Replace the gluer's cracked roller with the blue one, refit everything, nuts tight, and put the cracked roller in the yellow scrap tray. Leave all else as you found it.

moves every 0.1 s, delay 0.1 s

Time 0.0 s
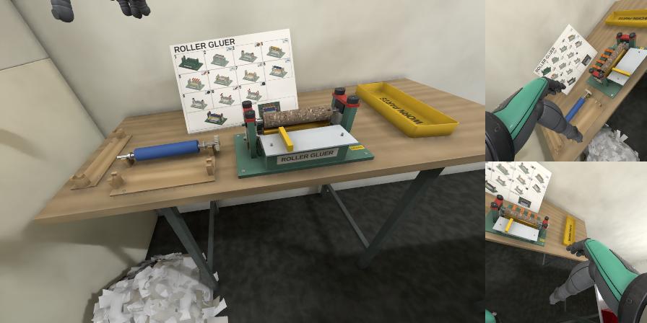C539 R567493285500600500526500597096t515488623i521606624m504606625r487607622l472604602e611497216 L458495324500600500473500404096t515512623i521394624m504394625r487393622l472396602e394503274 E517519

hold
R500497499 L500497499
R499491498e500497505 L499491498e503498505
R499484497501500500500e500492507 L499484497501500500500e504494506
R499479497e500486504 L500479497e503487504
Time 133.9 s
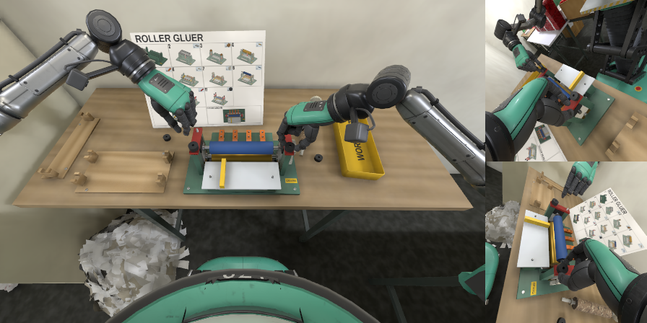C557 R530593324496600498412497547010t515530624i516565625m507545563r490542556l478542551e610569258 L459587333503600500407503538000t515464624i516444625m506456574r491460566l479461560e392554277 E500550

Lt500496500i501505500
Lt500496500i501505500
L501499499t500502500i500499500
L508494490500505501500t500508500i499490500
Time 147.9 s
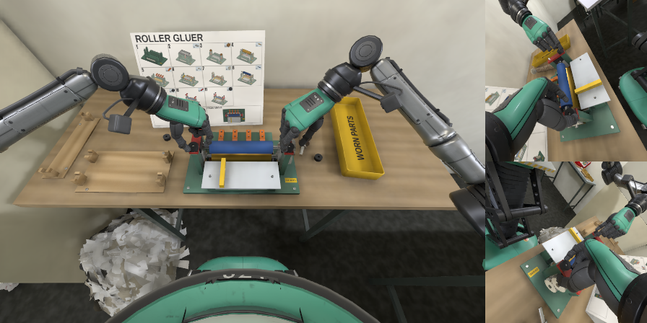C557 R532593327499600500409499458021t516524624i515577626m507543574r490540566l478539559e598569277 L470592326500600500402500480023t520482625i515431625m507456574r490460566l478461560e387556269 E500550

R472501492500498500500i500492499 L470501500500498500500t494493499
R484499483501498500500i500498500 L480499487500497500500t499497500
R503499481501498500500 L500499480t501500500
R510499479500498500500i500501500 L506499477500498500500
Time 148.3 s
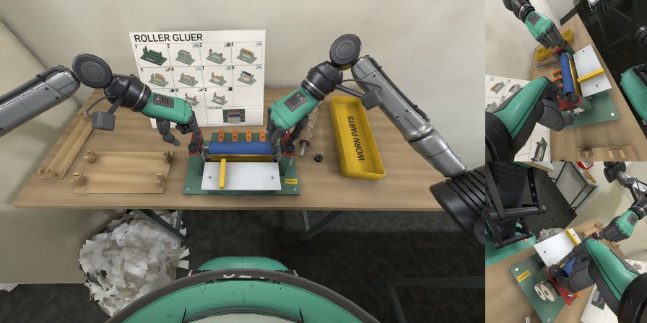C557 R525594324500600500411500455018t513523624i515568625m507543574r490540566l478539559e595570277 L462592325500600500403500476018t513475624i514429625m507456574r490460566l478461560e381552261 E500550

R509500478499497500500 L505500476500498500500t501501500i502507499
R518500491500497500500t507507500 L516499487500498500500i502511499
R527499509500498500500t506508499 L529500503500498500500i502510499
R515499519499498500500t501502500 L519500514499498500500i500503500
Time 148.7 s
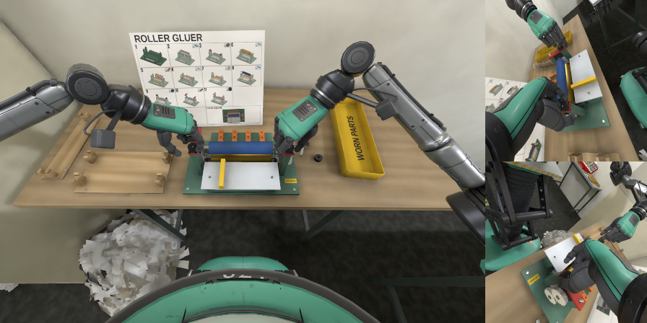C557 R532594320500600501413500451017t515524624i515569625m507543574r490540566l478539559e601569273 L468592319500600501404500473018t515476624i515431625m507456574r490460566l478461560e382554263 E500550

R496501519499497500500t499499500 L500501519499498500500i500499500
R489501520 L493500521500497500500
R490500522501499500500 L496500522501497500500
R479500511501499500500i497493499 L492501515501498500500t493495499
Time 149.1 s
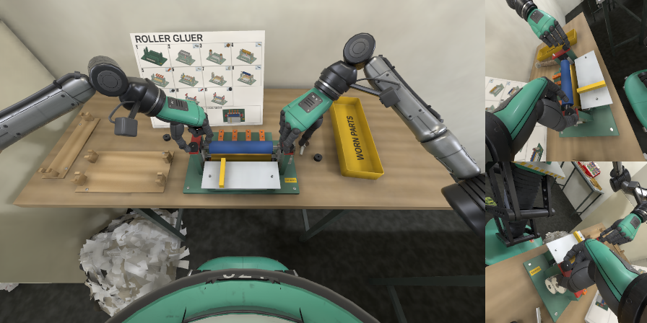C557 R532594325500600499415499448020t516524624i517575626m507543574r490540566l478539559e596569278 L470592325500600499405499469022t520481625i516431625m507456574r490460566l478461560e384555266 E500550

R471501494500499500500i498490499 L485502505500498500500t493492499
R486500483501498500500i500496500 L488501498
R506499481501498500500i501500500 L495498496t500499500
R512499480500498500500i500501500 Lt502501500
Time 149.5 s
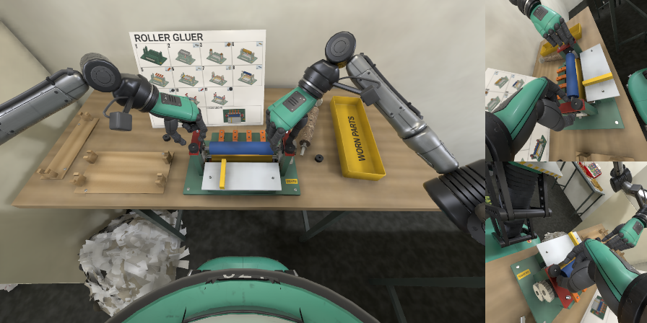C557 R525594323500600501416500445017t511523624i515568625m507543574r490540566l478539559e595570277 L466592327500600500406500467016t513475624i516431625m507456574r490460566l478461560e383554263 E500550

R512500480499498500500t508501500
R522500494499498500500t517504501i500501500 L501500499
R531500509499498499500t521507501
R515499516500498500500t511506500
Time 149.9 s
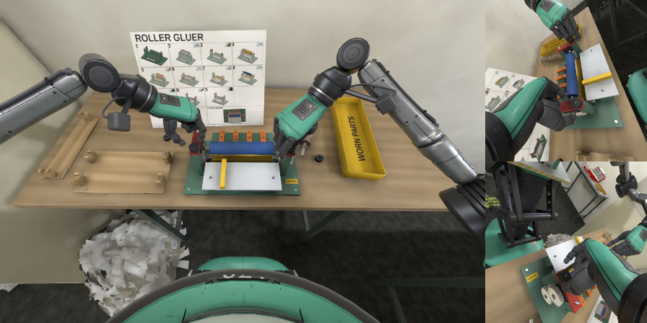C557 R530594319500600500418500442021t509520624i515569625m507543574r490540566l478539559e598570274 L466592327500600500406500467017t515476624i516431625m507456574r490460566l478461560e383554263 E500550

R493499515500498500500t500501500
R486500518500498500500t497499500e488492517
R489500522501498500500e492486517
R491499508t498499500i496495499e500492506
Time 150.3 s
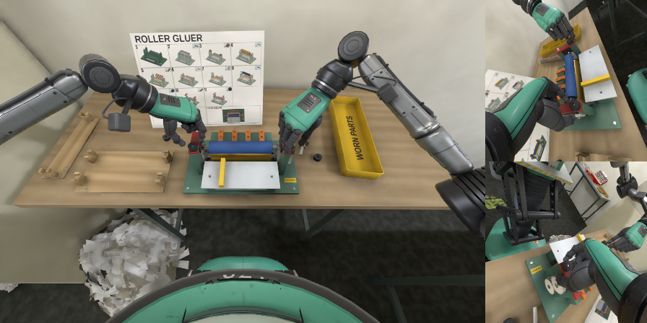C557 R532594326500600499421499438021t517524624i519577626m507543574r490540566l478539559e594566282 L465592327500600500406500467017t515476624i516431625m507456574r490460566l478461560e383554264 E500550

R493500489i497489499
R497501485i499490499
Ri500495499
Ri501500500
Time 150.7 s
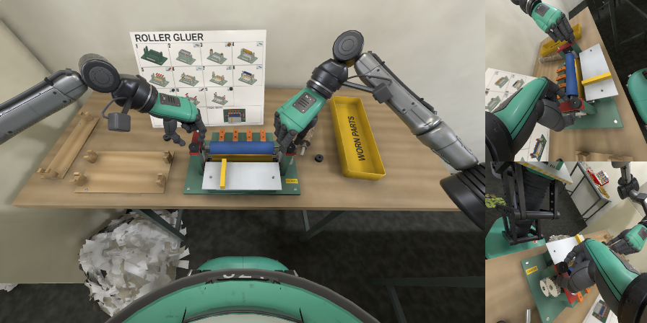C557 R530594323500600500421500438017t515524624i515568625m507543574r490540566l478539559e597566279 L465592327500600500406500467017t515476624i516431625m507456574r490460566l478461560e383554263 E500550

R499499500i500502500
hold
hold
L491500497
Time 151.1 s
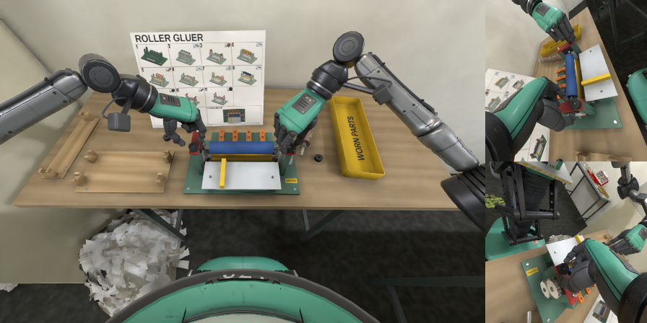C557 R530594323500600500421500439017t515524624i515569625m507543574r490540566l478539559e597566279 L465592327500600500406500467017t515476624i516431625m507456574r490460566l478461560e383554263 E500550

L484500493
L493500488500499500500
L507500484500498500500
L509500478499498500500i501503500
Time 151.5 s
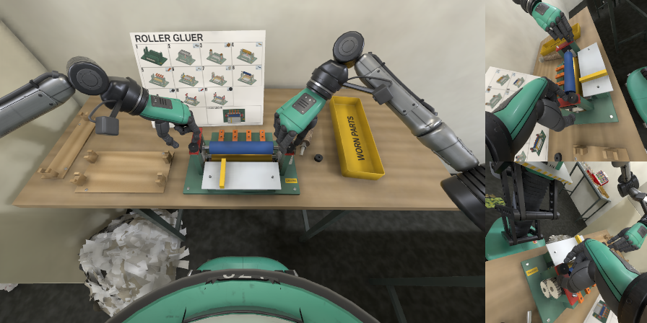C557 R529594323500600500421500439017t515524624i515569625m507543574r490540566l478539559e597566279 L462592325500600501406500466019t515476624i514427625m507456574r490460566l478461560e380552259 E500550

L507500476499498500500i502507499
L517500490i502511499
L529500507500498500500i501511499
L518501516500498500500i500502500
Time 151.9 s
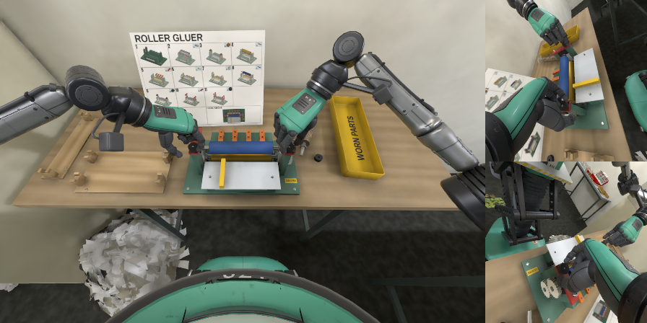C557 R529594323499600500421500439017t515524624i515569625m507543574r490540566l478539559e597566279 L467592319500600500407500463018t515476624i515430625m507456574r490460566l478461560e380552259 E500550

L497500518500498500500i499498500e504499507
L491500519500497500500e501497504
L492500520501497500500t494498500
L481501509501498500500t492494499
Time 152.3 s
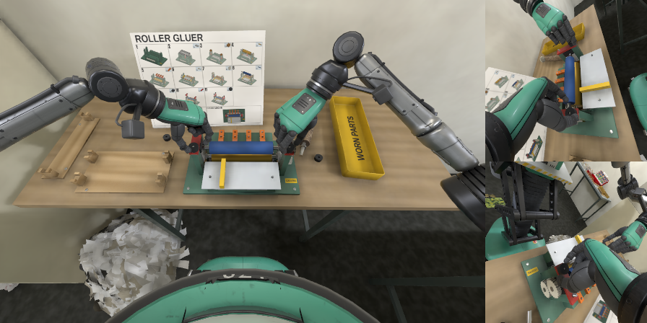C557 R529594323499600500421500439017t515524624i515569625m507543574r490540566l478539559e597566279 L470592325500600499409499459022t521481625i515431625m507456574r490460566l478461560e383554264 E500550

L470500494501498500500t491492499
L484500484500498499500t498497500
L504499482500498499500t501500500
L511500479499498500500i501502500
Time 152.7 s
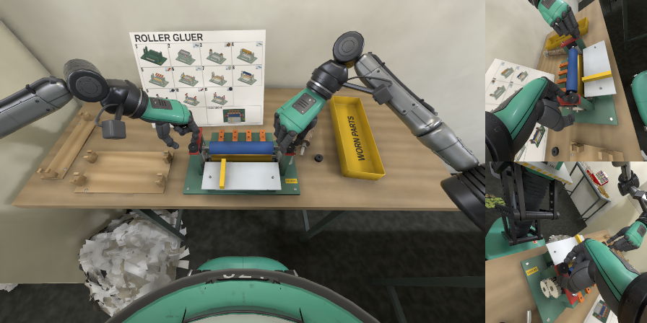C557 R530594323500600500421500439017t515524624i515569625m507543574r490540566l478539559e597566279 L462592324500600501411500455019t513475624i514427625m507456574r490460566l478461560e379551257 E500550

L511500476499498500500
L521501489499499500500i503511499
L529500508500498501500i502511499
L516500517500498500500i500504500
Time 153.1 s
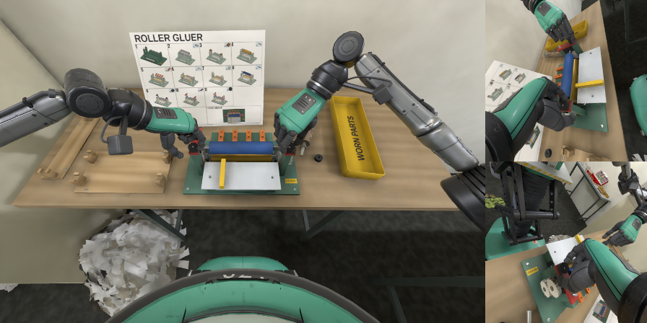C557 R529594323500600500421500439017t515524624i515569625m507543574r490540566l478539559e597566280 L469592320500600500412500453018t514476624i516430625m507456574r490460566l478461560e382554262 E500550

L495500518500498500500i499499500
L488500519500498500500t499500500
L489500520501497500500t493500500
L477501508501497500500
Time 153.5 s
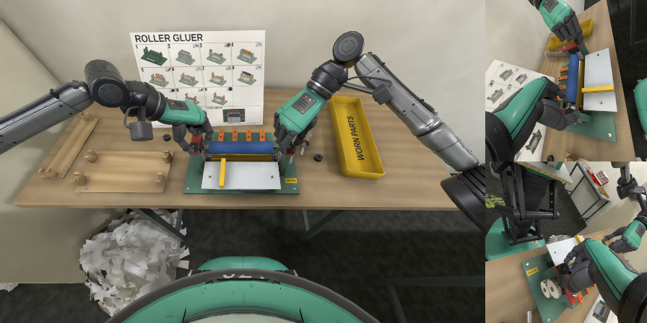C557 R529594323499600500421500439017t515524624i515569625m507543574r490540566l478539559e596566279 L470592325500600499413500450017t527476624i515431625m507456574r490460566l478461560e383555264 E500550

L466502494501498501500t484500501
L482505485500498500500t488501500
L505500484t498500500
L513499480500498500500t501499500
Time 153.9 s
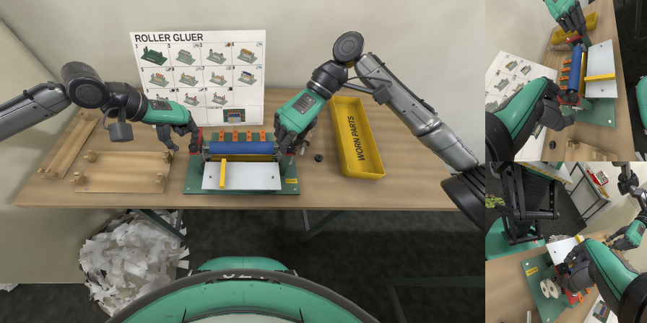C557 R530594323500600500421500439017t515524624i515569625m507543574r490540566l478539559e597566279 L462592323500600500416500446019t512477624i514428625m507456574r490460566l478461560e379550256 E500550

L515499476499499500500t503500500i501503500
L527500486498500499500
L533500505499499500500i503513499e519517529
L515499517500498500500i501506499
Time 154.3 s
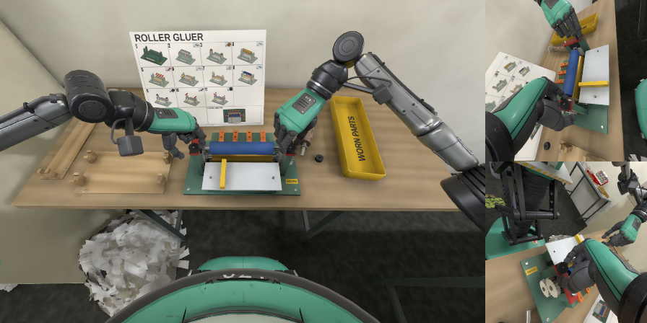C557 R529594323500600500421500439017t515524624i515569625m507543574r490540566l478539559e597566279 L468593319500600500418500443020t515476624i514427626m507456574r490460566l478461560e379552257 E500550

L492500518500498500500i500501500
L486500518500498500500i499499500
L489500519501498500500t494499500
L491500505i500499500
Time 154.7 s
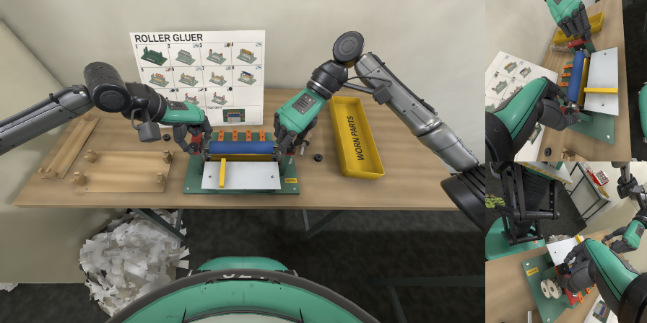C557 R529594323500600500421500439017t515524624i515569625m507543574r490540566l478539559e597566280 L470592326500600499420499440020t528479624i515431625m507456574r490460566l478461560e383554264 E500550

L490500490t484496500
L492501489t484496499
Lt493497499
L500499498t499500500
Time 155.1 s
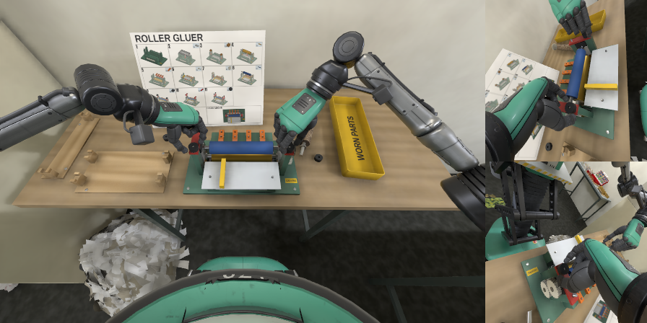C557 R530594323500600500421500439017t515524624i515569625m507543574r490540566l478539559e597566279 L467593323500600500420500440017t513476624i515430625m507456574r490460566l478461560e380552259 E500550

Lt502501500
hold
hold
Rt500504500i500496500 L500500499t501496500i500504500
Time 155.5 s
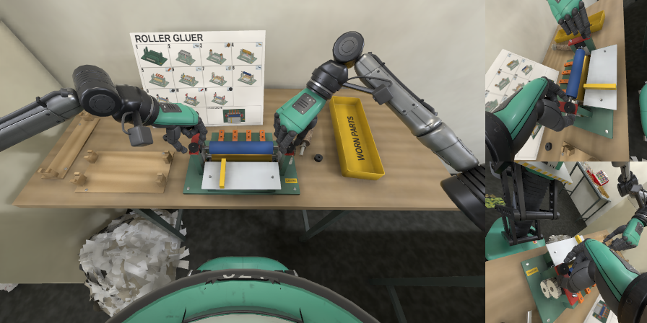C557 R529594323499600500421500439017t515524624i515569625m507543574r490540566l478539559e597566279 L467592323500600500420500440018t514476624i515430625m507456574r490460566l478461560e380552259 E500550

R500499501
Li500504500
Rt499504500i500496500 Lt500496500i499500500
Ri500501500 Li500499500
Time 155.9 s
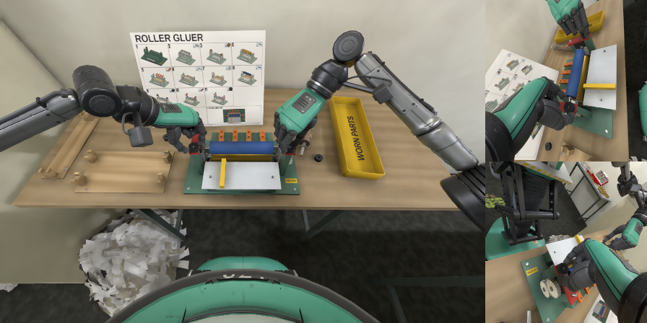C557 R529593324500600500421500439012t516528624i515567625m507543574r490540566l478539559e597566279 L467592323500600500420500440013t515472624i515433626m507456574r490460566l478461560e380552259 E500550

Rt500503500i500501500 Lt500497500
Rt500499500i500498500 Lt500497500
Rt501510497i502487497m500500499r500500499l501500499 Lt500501500i500501500
Rt502522493i504476492m500500497r500500497l501501498 Lt501490497i501512497m500500499r500500499l500500499
R500500500500503500500t503529488i505470487l501501497 L500500500500503500500t502479492i503523492m500500497r500500497l501500497
R501500500500519500500m500500497r500500497 L500500500500519500500t503471488i505530488
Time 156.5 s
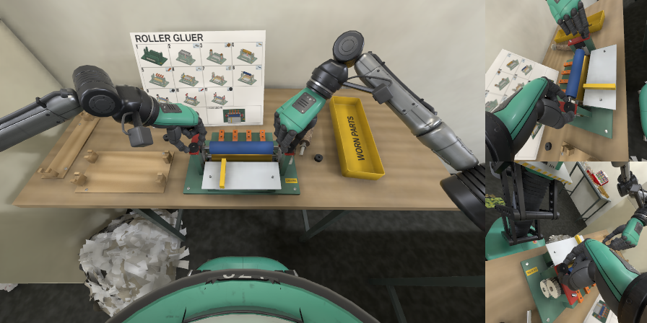C557 R529593324500600500421500439008t515531624i516565625m507543573r490540565l479539558e597566279 L467592323500600500420500440009t515469624i515433625m507456574r490460566l478461559e380552259 E500550

R501499499500537500500t503528488i504470487m500500497r500500497l501500498 L500500500500537500500m500500497r500500497
R501499499500546500500m500500497l500500498 L501500499500545500500m500500497r500500497l501500498
R501499500500547501500t507528489m500500497r500500497l500500498 L502500498500547500500t498474489m500500497l500500498
R501499501500547501500t512528489m500500497l500500498 L502501498500548500500t495475489i505530487m500500497r500500497l500500498
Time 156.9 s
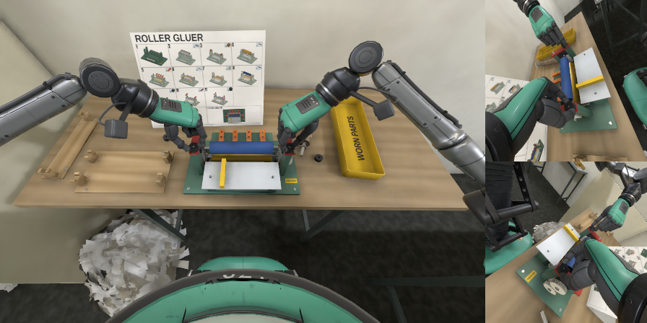C557 R529594323500600500402500479006t509532623i518563625m507543569r490540561l479540555e604567271 L467592323500600500402500479006t521466623i515434625m507456570r490460562l479460556e383554263 E500550

R501499503500545501500t516528489m500500497r500501497l500501498 L500501501500545500500i505527488m500500497r500499497l500500498
R501499504500529501500t520528489i502473488m500500497l500501498 L500503502499529500500t497478491i503522491m500500497l500499498
R502499504501511500500t522528489r500501498l500501498 L500503503500511500500
Rt525529488m500501498r500501498 Lt497479491i503519491m500500497r500499498l500499498
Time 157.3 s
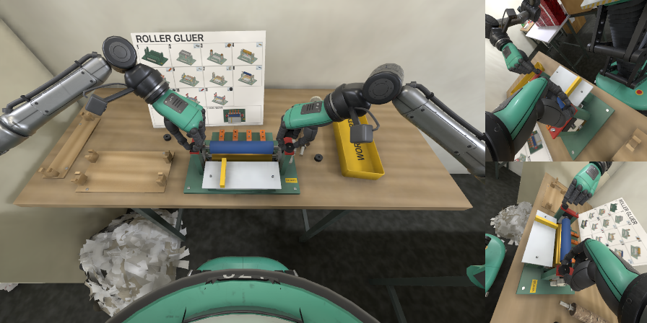C557 R529594323499600499407499535004t502533622i519561625m507543565r490541558l478541553e612565262 L467592322500600499407501538000t521461622i517443623m507456566r490459559l479460554e392558275 E500550

Ri504475489l500501499 Lt497479490i504520490m500499498
Rt518524492i503481492 Lt496480491i503520491
R503498505t507508499i501493498r500500501 L502502505t495491496i498510495m500500502r500500502l500500501
R503498505500502500500t499500500i500501500m500499501l500499501 L502501507t495510502i498493502m500501507r500501506l500501503
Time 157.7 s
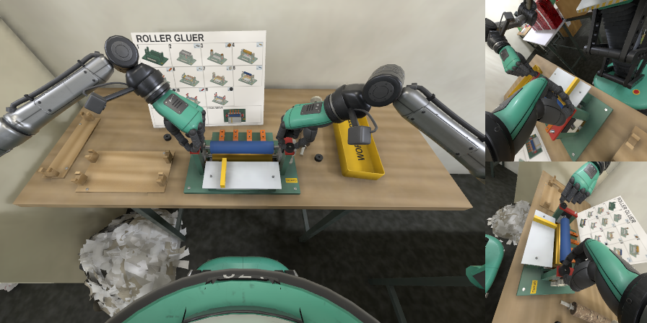C557 R529594323499600500407499536006t502532622i516562625m507544563r490542556l478542551e612565262 L467592322500600499408501540000t521457621i519447622m507455563r490459557l478459552e392558275 E500550

R503498505t499499500i499501500 Lt494523503i496479503m499501508l501502507
Rt500498500i499502500 Lt494524503i495476503m499501508l501501505
Rt501498500i500501500 L503500507t496521502i495474503m500500505r500500502l500500504
R502497502t502493500i500504499m500500502r500499501l501500501 L501496502t498509501i498492501r500500502l500500502
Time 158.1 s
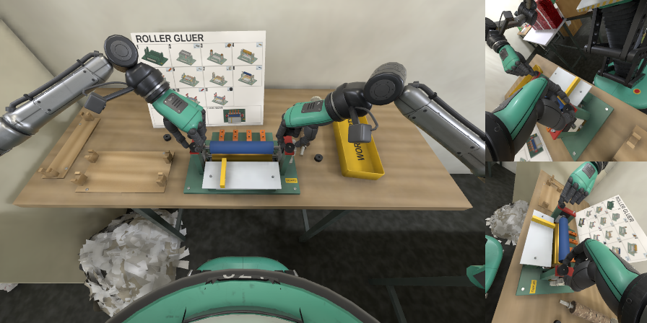C557 R529593323499600500407499538009t501531622i516566626m507543564r490542557l478541552e612565261 L467592323501600500408501540016t516475624i516431625m506457572r490460563l479461558e392558275 E500550

R504484501500498500500t508488501i500511499m500500505r500500502 L498480501500497500500t499502500i500500501r500500502
R508475502501495500500t509490502i499512500m500500506r500499506l501499505 L494469504500495500500t500498500i501504500r500500502
R519488507501493500500t509494501i499506500m499500506 L484482515500492500500
R530508513500492500500t506498501m499500505r500500503 L474504526500490500500
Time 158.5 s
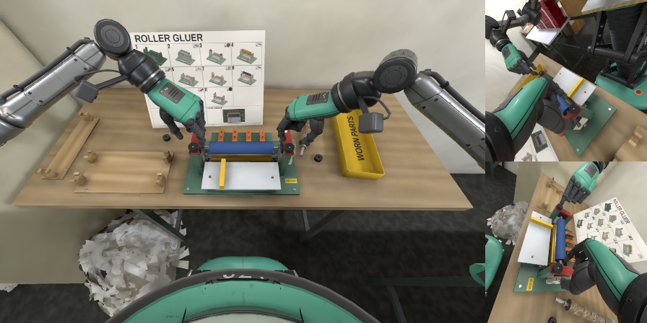C557 R531587324499600500406499535024t508520623i516575625m507543569r490541560l479540554e612563262 L466585324500600500407500536028t514483624i515423626m507457574r490460565l479461559e392556275 E500550

R536520516499492501500i500498500r500500502l500500502 L470521530500491499500e496500495
R536522516500493501500t502500500r500500502l500500502 L471529530500492499500e499502497
R535523515501493500500m500500501 L471532529500493500500
R534525514500492500500t501500500r500500502 L471532528500493500500
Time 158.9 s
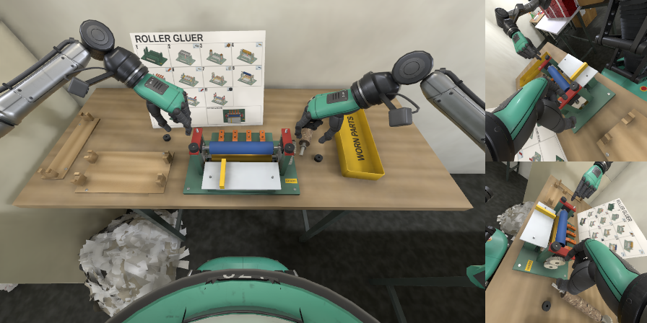C557 R547595331498600500403498523026t514518624i515576625m506543573r490540565l479540558e615562258 L453593337502600499402502522026t515482624i515425625m507457574r490460566l479461560e391556274 E500550

R531528514500492500500l500500501 L471532528500493500500
R526532512500492500500 L471532528501493500500
R519534509501492500500 L471531528501492500500
R514534505501491500500 L472531528501492500500
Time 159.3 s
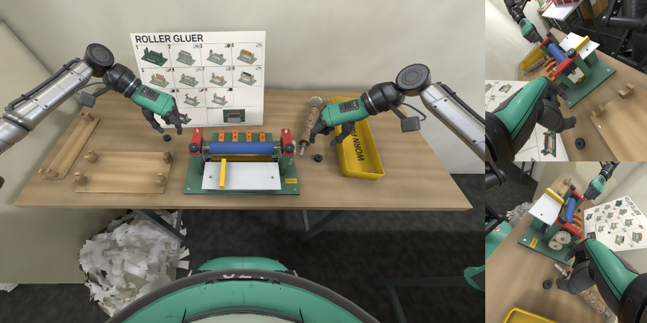C557 R559608337497600500401497511026t515518624i515576625m506543574r490540566l478540559e612566260 L440607349503600499401503512026t515482624i515425625m507457574r490460566l479461560e395559277 E500550

R508534503500492500500 L475533525501493500500
R504532502500493500500 L479532520500493500500
R502521501 L488520512
R501507499501498500500 L496507504
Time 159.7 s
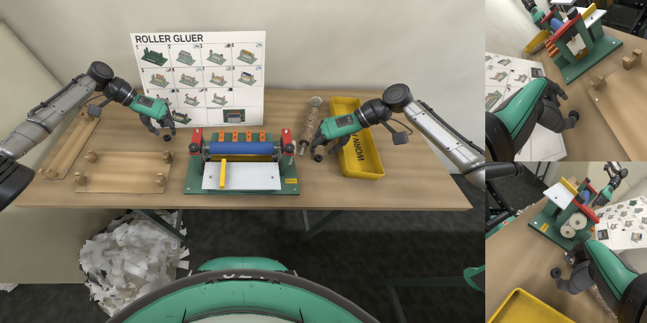C557 R562622338496600500400496499026t515518624i515576625m506543574r490540566l478540559e608570262 L430621359504600499400504501026t515482624i515425625m507457574r490460566l479461560e403561282 E500550

R500499499 L500500500
R500499499500500500500
hold
Rt500503500i500498500 Lt500498500i500503500
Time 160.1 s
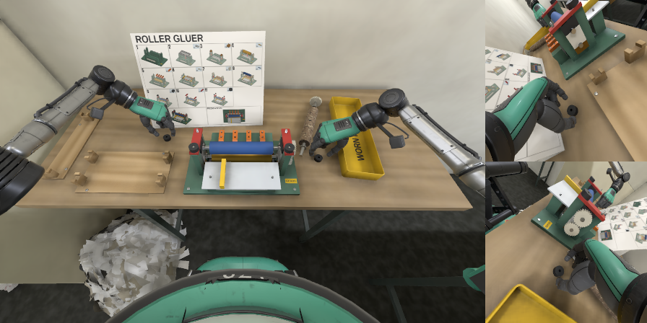C557 R562622338496600500400496499026t515518624i515576625m506543574r490540566l478540559e608570262 L430621360503600500400503501026t515482624i515425625m507457574r490460566l479461560e403561282 E500550

R500503500 L500504501t500497500i500504500
R500508500t501513498i501488498m500500498r500500498l501500499 L499508501t501487498i501513498m500500498r500500498l500500498
R500511500t500502500i500497500m500501500r499500500l501499500 L499510501t500498500i500502500m499500500r500500501l501500500
R500509500t501510498i501491498m500501499r500500499l500500499 L499509501t501491498i501510498m500500499r500500499l500500499
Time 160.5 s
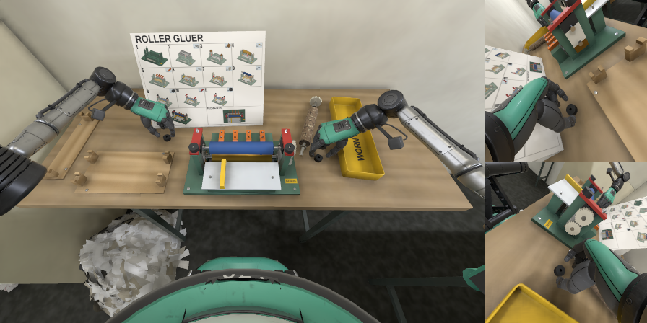C557 R562625338496600500400496499015t515526624i516569624m506543573r490540565l479540559e607571262 L430624360503600500400503501015t515474624i516433625m507457573r490460565l479461559e404562283 E500550

R500505500t500496501i499503501m500500502r500500501l500500501 L500506500t500504501i500495501m500500501r500500501l500500501
L500502500i499496501
Lt500505501i499494501
hold
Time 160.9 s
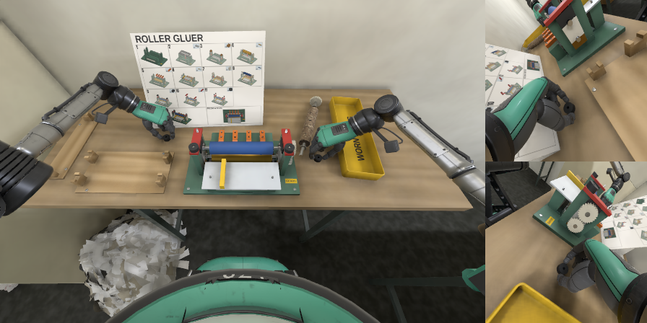C557 R562627338496600500400496499018t515524624i515570625m506543574r490540566l479539560e607571262 L430626360503600500400503501018t515476624i515430626m506457574r490460566l479461559e405562284 E500550

Rt500503500i500498500 Lt500497500i500504500
Rt500506500i500496500 Lt500494500i500505500
Ri500496500 Lt500495500i500506500
Rt500505500i500495500 Lt500496500i500506500
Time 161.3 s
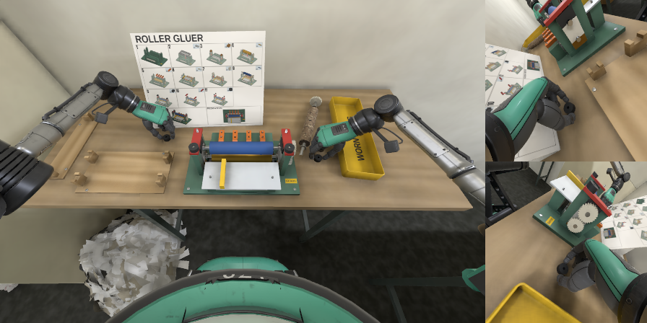C557 R562627338496600500400496499013t515528624i515568625m506543574r490540566l479539560e607571262 L430626360503600500400503501013t515473624i515433626m506457574r490460566l479461559e405562284 E500550

Rt500504500i500495500 Lt499496500i500506500
Rt500504500i500495500 Lt500501500i500502500
Rt500502499i500497499 Lt501496499i501505498m500500499
Rt500506498i501494498m500500498r500500498l500500498 Lt501491498i501509497m500500497r500500497l501500497
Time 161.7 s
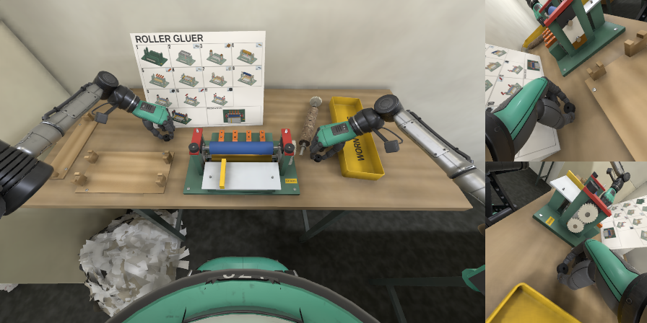C557 R562627338496600500400496499010t515529625i515566626m506543575r490540566l479539560e607571262 L430626360503600500400503501011t515473625i515436626m506457574r490460566l479461559e405562284 E500550

R500499499t500508497i501492497m500500497r500500497 L500498500
R500492499500499500500t500509498i501492498m500500497l501500497 L500492500t500490497m500500497r500500497
R500484500500497500500m500500497r500500497 L502485499500499500500i501508498m500500497r500500497l501500497
R498476500500494500500m500500497r500500497l501501497 L510477494501495500500m500500497e480496487
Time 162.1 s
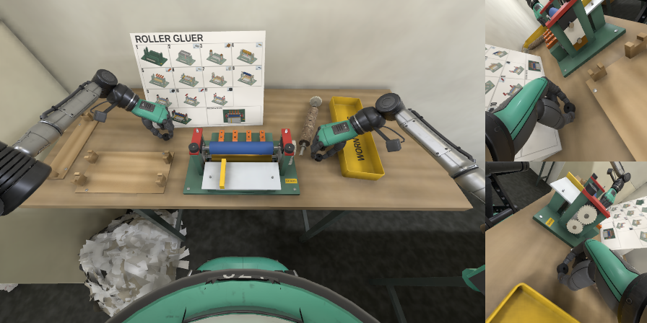C557 R562624338496600500400496498009t515530624i515565625m506543572r490540563l479539557e607571262 L430624360503600500400503501010t515471624i515437625m507456571r490460563l479461557e404562283 E500550

R494472500500491500500t501508498m500500497r500500497 L520472488500492500500t501492498m500500497r500500497e473496480
R488468500500490500500e499491513 L527470483500490500500m500500497r500500497l500500498
R482466500500489500500m500500497r500500497l500500498 L531470483500488499500
R474465500500489500500 L531469483500488499500m500500497r499499498l500499498
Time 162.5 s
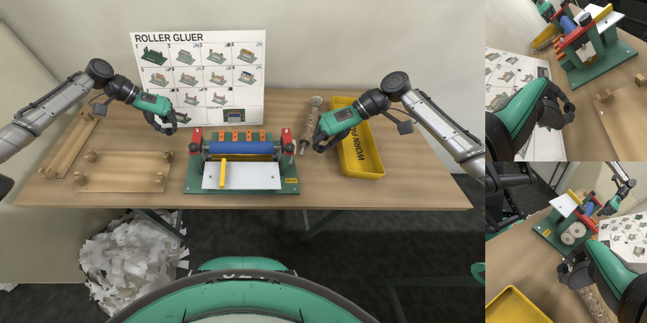C557 R558610338496600500402496483009t515530624i515565625m506543568r490540560l479540554e607567267 L441610354503600501401503486010t515471624i515437625m507456567r491460559l479461553e393560274 E500550

R467467500500490500500m500500497r500501497l500500498 L531470482500488499500
R464467501500491500500 L531470482500488499500m500500497r499499498l500499499
R464467501499491500500m500501497l500501498 L532470482500488499500
R464467501499490500500 L532470482500488500500
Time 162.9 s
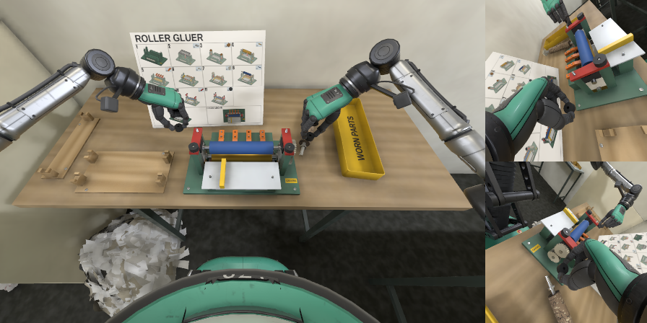C557 R545597338496600499405496470009t515530624i515565625m506543565r490541557l479540552e603566274 L452599347503600501404503471010t515471624i515437625m507456564r490459557l479460552e388557270 E500550

R465469501500490500500r499501499 L531472483500488500500m500499499r500498499l500499499
R469483500500489501500 L529478484499489499500
R475498500500489501500 L525486486499491499500
R486504500500492500500m500501499r500502499l500501500 L515493491500495499500
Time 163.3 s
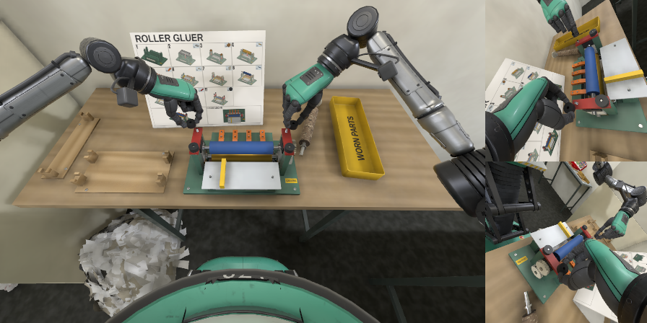C557 R531588338496600498411496455009t515530624i515565625m506544563r490542556l478541551e593563284 L465588340503600502411503455010t515471624i515437625m507455563r490458556l478459551e387555269 E500550

hold
R500500500
L500500500
hold
hold
